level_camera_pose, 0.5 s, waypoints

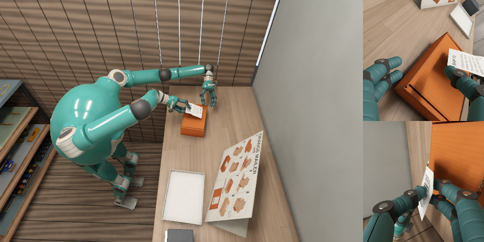R 36 879 875, 88 47 0, -47 88 1, 0, tips 0 -4 143, 12 13 148, -12 6 146. L 165 917 953, -3 59 -80, -79 -50 -34, 64, tips 0 41 146, 12 -40 147, -12 -40 147. Base. Camera 1030, -1 75 66, 100 1 0
R509720469588547500453588501000t500500500i500500500m500500500 L541729488497559420421450466064t500500500i500500500m500500500 B500500500

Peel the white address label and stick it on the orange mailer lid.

R509720469588547501453588501000t500506497i500494498m500491496 L541729488497559420421449466065t500501500i500499500m500501500
